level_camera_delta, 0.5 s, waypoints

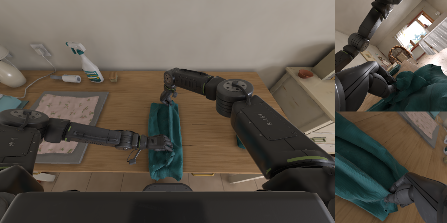R 15 567 453, 44 90 -3, -90 44 7, 0, tips 14 34 106, 19 45 106, 3 42 106, -10 38 102, -23 40 92. L 10 555 181, 64 76 0, -76 64 0, 0, tips 12 -32 104, 18 -42 106, 3 -40 106, -10 -38 102, -24 -40 92. Base. Head 0 54. Camera 1403, 0 81 58, 100 0 0

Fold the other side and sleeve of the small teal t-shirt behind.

R508492500500499505500t504540476i497477489m501489494r500500500l500500500 L506480503500501507500t506466480i497521489m501512493l500500500 B500500500
